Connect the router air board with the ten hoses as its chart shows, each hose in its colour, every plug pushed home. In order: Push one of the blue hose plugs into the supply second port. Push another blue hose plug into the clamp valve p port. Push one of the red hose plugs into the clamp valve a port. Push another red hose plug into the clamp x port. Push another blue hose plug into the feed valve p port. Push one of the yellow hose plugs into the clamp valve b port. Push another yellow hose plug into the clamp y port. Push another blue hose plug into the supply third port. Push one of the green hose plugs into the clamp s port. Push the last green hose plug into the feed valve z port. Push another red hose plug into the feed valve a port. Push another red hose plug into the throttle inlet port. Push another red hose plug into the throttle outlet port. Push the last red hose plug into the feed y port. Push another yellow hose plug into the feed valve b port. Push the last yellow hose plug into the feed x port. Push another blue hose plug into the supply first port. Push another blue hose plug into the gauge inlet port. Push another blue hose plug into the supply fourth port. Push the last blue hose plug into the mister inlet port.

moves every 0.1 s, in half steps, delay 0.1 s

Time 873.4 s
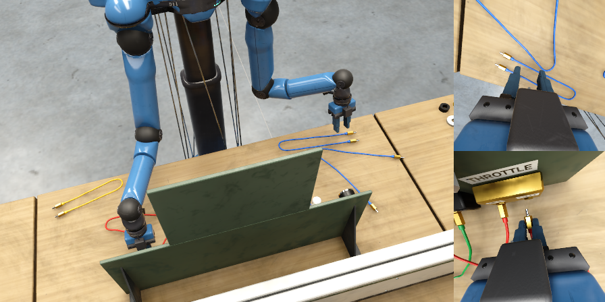C555 R412853383509594467403500474016e412801483 L599837509511597476409500458038e522809545

R493498486
R494498482
R496500483
R500498484
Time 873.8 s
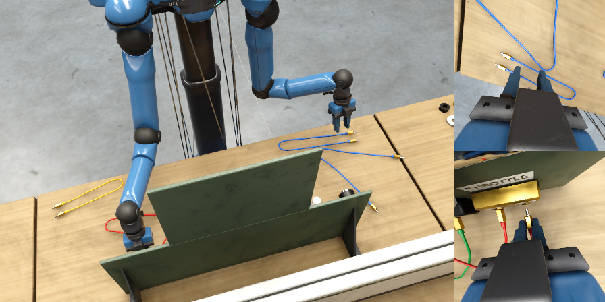C555 R410852380509594467403500474016e411800479 L599837509511597476409500458038e522809545

R504498485
R504498483498500501500
R506496477
R506496477
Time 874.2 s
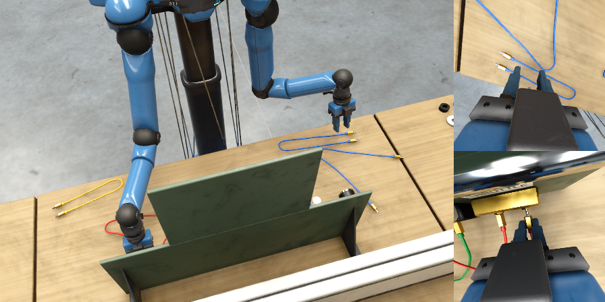C555 R411853379508594468403500474016e411799477 L599836510511596476409500458038e522809544

R506496477494500499500
hold
hold
R500498494
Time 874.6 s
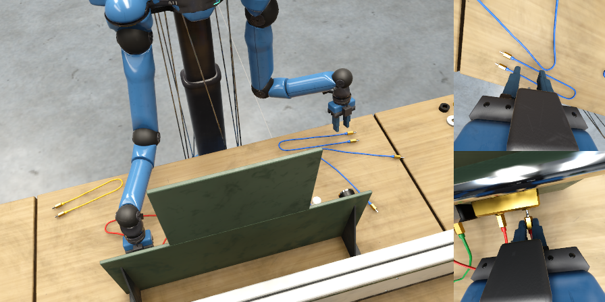C555 R411852378509594468403500474016e411798476 L599836510511596476409500458038e522809545

R496496507
R498498510498500500500
hold
R500496500
